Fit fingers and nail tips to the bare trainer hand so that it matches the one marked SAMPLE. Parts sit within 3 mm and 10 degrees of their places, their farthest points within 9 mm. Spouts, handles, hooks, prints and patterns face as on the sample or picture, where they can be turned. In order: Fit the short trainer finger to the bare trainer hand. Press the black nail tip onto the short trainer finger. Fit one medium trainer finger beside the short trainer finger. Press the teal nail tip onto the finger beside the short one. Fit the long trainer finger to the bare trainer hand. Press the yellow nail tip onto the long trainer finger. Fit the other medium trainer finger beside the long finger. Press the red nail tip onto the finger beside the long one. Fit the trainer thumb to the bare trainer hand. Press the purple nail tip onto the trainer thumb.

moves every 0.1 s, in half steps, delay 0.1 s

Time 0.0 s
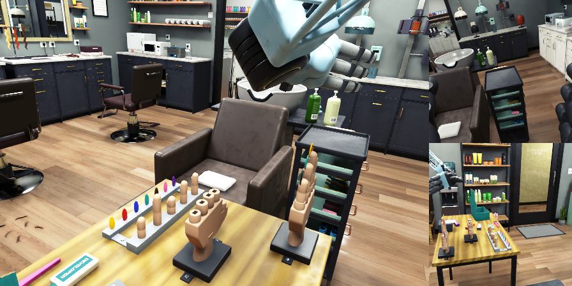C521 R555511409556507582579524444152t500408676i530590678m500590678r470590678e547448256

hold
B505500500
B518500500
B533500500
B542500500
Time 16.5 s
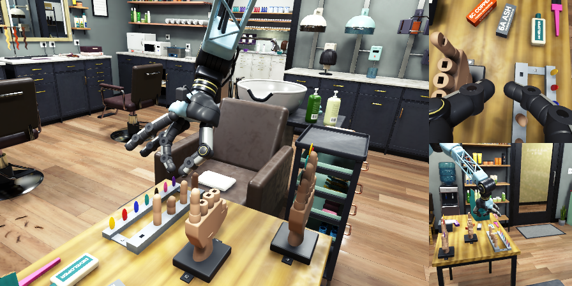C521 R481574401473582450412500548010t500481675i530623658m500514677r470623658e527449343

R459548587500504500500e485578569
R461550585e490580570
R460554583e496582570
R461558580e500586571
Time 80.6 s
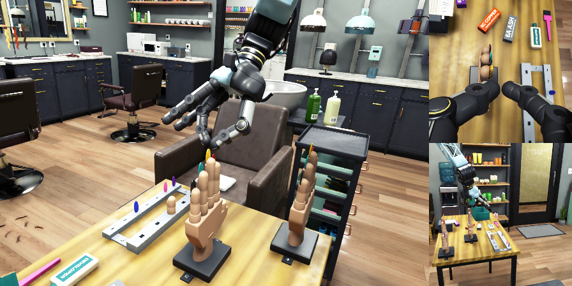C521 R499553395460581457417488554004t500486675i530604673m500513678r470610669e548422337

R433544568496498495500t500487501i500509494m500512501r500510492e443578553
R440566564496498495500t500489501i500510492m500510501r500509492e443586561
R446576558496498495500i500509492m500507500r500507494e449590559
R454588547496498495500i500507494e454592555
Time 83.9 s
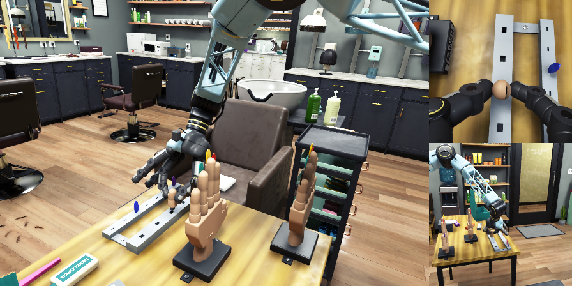C521 R477601418471582450414500550017t500480675i530609669m500520678r470607671e524474366

R545428470i500492505r500502499
R556428464i500492504
R563434460e525424463
R566442455e524430462
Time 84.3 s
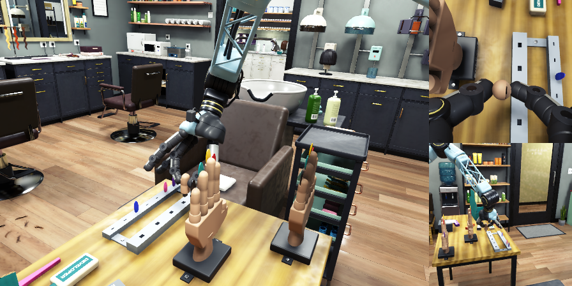C521 R488586411471582451414499551017t500480675i530599675m500520678r470606672e527459359

R568446455i500496501e526434463
R568456457
R563468460
R547492469
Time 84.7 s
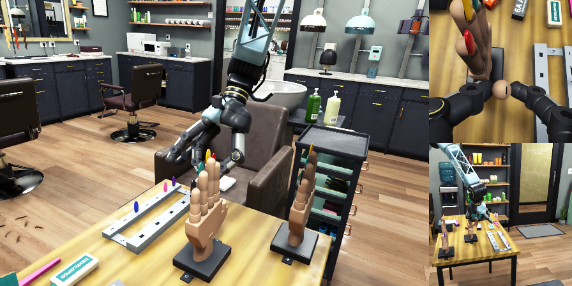C521 R502576402470582451414499551017t500480675i530594676m500520678r470607671e533443351

R534512480
R518526490e492512500
R505524496
R499514498
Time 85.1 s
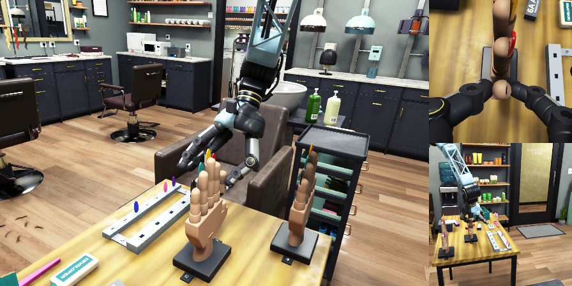C521 R508578398471582450414500550017t500480675i530594676m500520678r470607671e535440350

hold
R501500502
hold
hold
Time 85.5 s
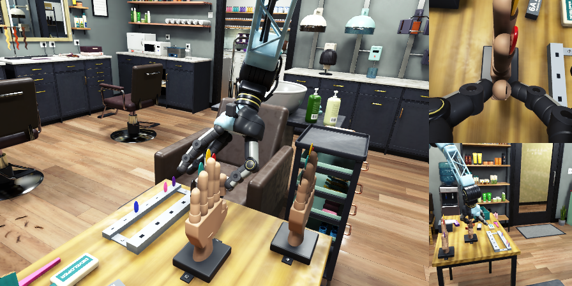C521 R508580398471582450413500550017t500480675i530594676m500520678r470607671e535442350

R501504498503498503500
R501508498504498505500
R501510498
R499512498501500502500
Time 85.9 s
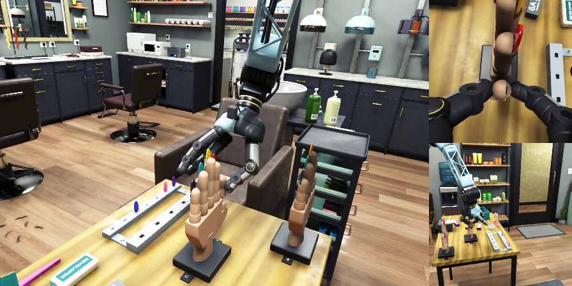C521 R508581398470582451413497549017t500480675i530594676m500520678r470607671e535442350

R499512498
R500510500
R500514500
R500518500
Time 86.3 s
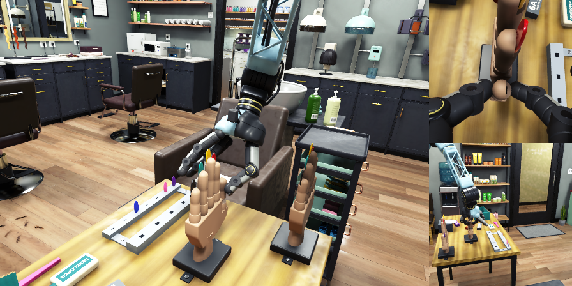C521 R508582398469582451413497549017t500480675i530594676m500520678r470607671e535442351

R500520500
R498522501
R498526499
R499528498
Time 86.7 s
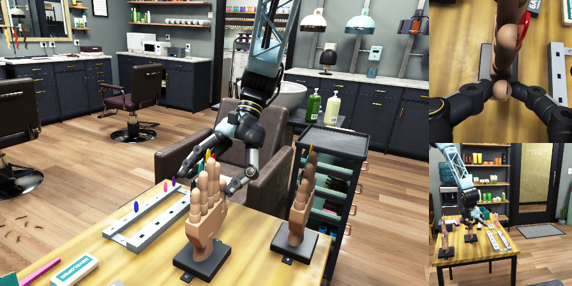C521 R508584398469582451413497549017t500480675i530594676m500520677r470607671e534443352

R499528498
R498500501
R498498499
hold
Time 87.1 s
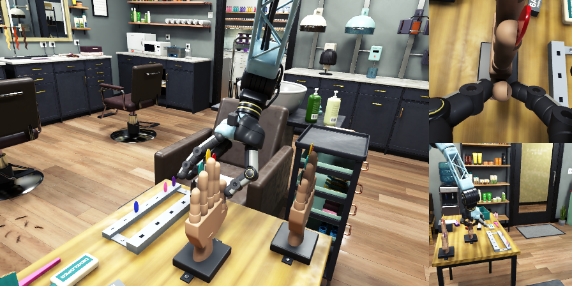C521 R508584398469582451413497549017t500480675i530594676m500520677r470607671e534444352

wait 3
R501502498
R501506498
R501510498
R500514500
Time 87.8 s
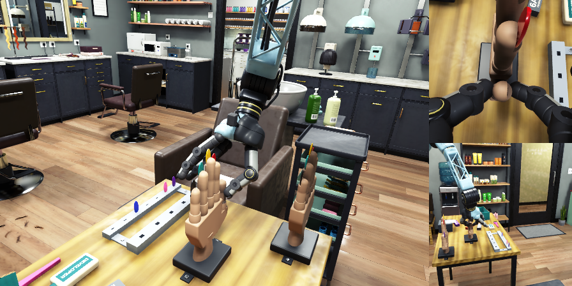C521 R508585398469582451413497549017t500480675i530594676m500520677r470607671e534443352

R500518500
R499522498
R499526498
R499528498
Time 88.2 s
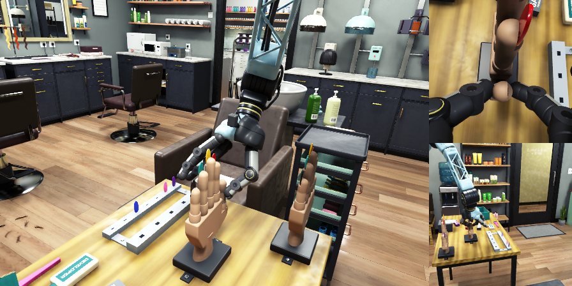C521 R508585398469582451413497549017t500480675i530594676m500520677r470607671e534444353

R499530498
hold
hold
hold
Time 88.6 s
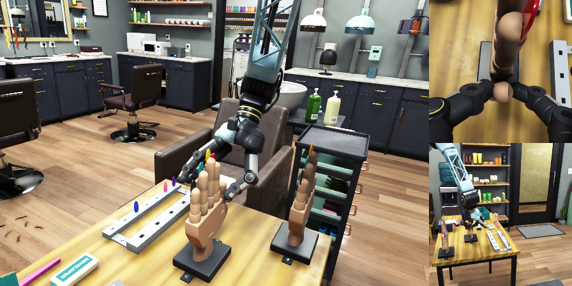C521 R508587398469582451413497549016t500481675i530594676m500520677r470607671e534445354

R500506500t500514494m500477491r500501499
R500498500t500504499m500493498r500501500e498498492
R500496500t500499500m500499500e496500493
R500494500m500501500r500501499
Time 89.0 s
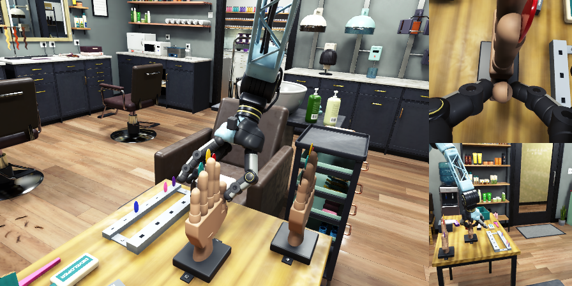C521 R508586398469582451413497549018t500479675i530594676m500521677r470606672e534445353

R500478500
R500458500t500500499m500500499r500499501
R502446499t500496500i500504498m500503500r500501500
R502448501t500495500r500502499e518470482
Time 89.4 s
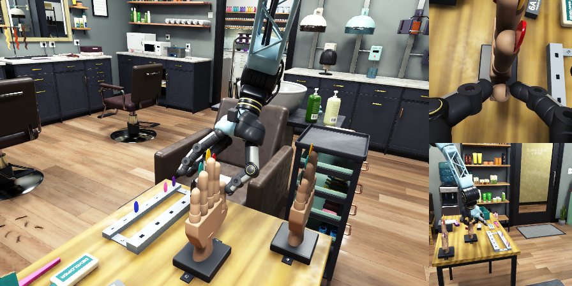C521 R508580397469582451413497549020t500478675i530594676m500522677r470607671e535442351

R501470502t500495500i500513494r500508494
R498490501t500496500i500519490r500511492
Ri500517490m500502501r500508494
Rt500498501i500516489r500513490
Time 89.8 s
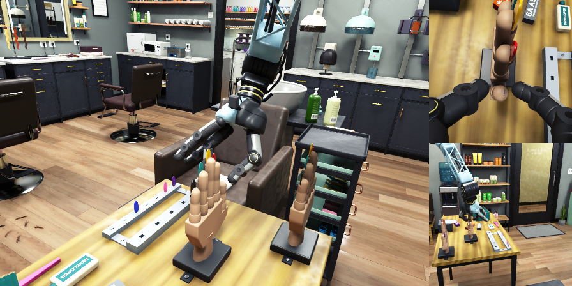C521 R508575398469582452413497549029t500473675i530610668m500525677r470613667e538437349

R500500500t500500501i500512490m500499501r500510491
R492494515t500504501m500495500
R481488533
R467496556t500505500m500494500
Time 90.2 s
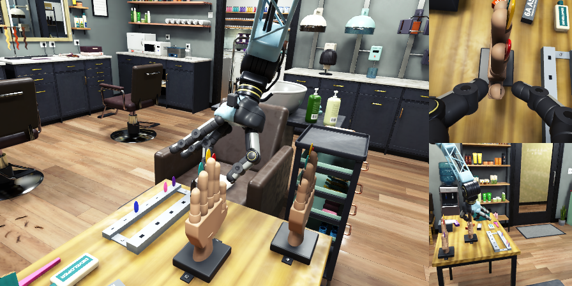C521 R507574400470582451413497549027t500473676i530620661m500523678r470623658e538438349

R455510574t500503500m500499500e480550544
R449522586t500506498i500504497m500492497r500498502e474568554
R448530591t500502500i500505495m500498500r500501500e478576561
R448534591500502500500t500503499m500496499r500500501e484580565
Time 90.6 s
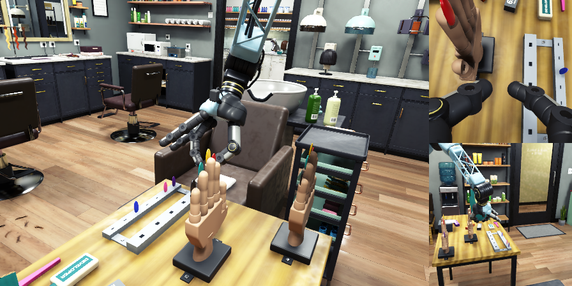C521 R497576416470582451413498549016t500478675i530621660m500517677r470624657e534447358

R448538591499502498500t500507498i500499500m500491497r500495504e489584568
R446542591t500500501i500502499m500500501r500499500e493588569
R448546591t500499501m500503502r500502498e498594570
R449548588501502502500m500506502r500508493e505600572
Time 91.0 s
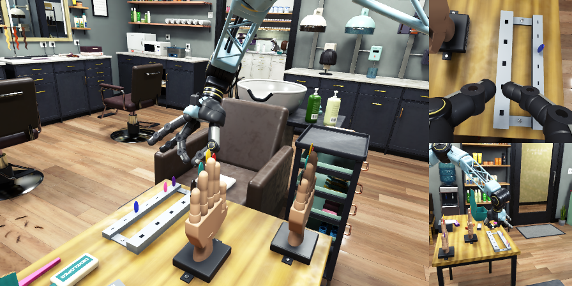C521 R486585435472582450413500549009t500482675i530624658m500513677r470618663e531466372

R450552584500504500500e513606571
R456558576r500504496e518608568
R463560565r500501499
R473560543
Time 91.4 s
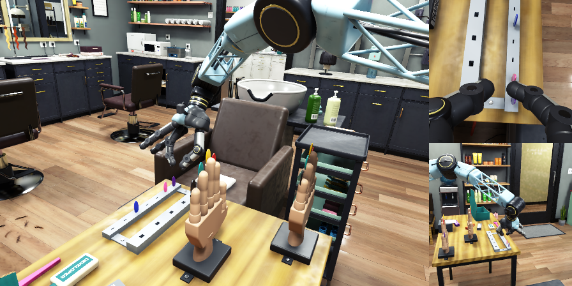C521 R476596453473582450413502550015t500480676i530625657m500518678r470625657e533489387

R486560523
R494550508
R499536502
R500518500
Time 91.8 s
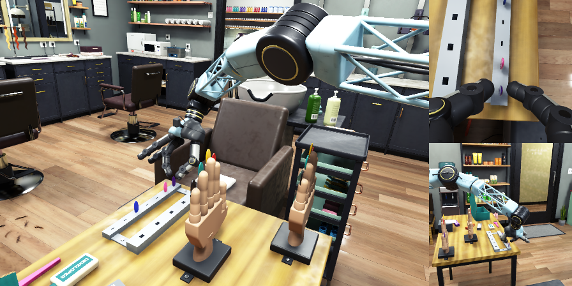C521 R473608457472582450413501550015t500480676i530625657m500518678r470625656e537505395

R500506500
hold
hold
Rt500503500m500497500
Rt500505500m500496500
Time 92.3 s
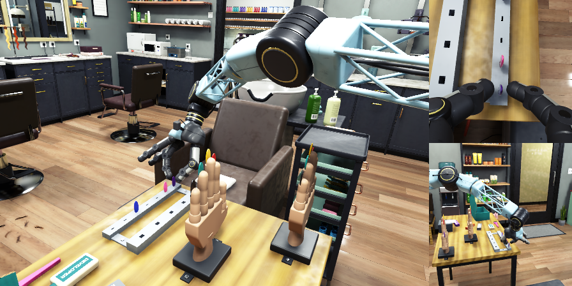C521 R473609457471582451414500550015t500480676i530625657m500518678r470625656e537506395

R500500500t500505500m500496500
Rt500505500m500495500
Rt500505500m500496500
Rt500505500m500495500
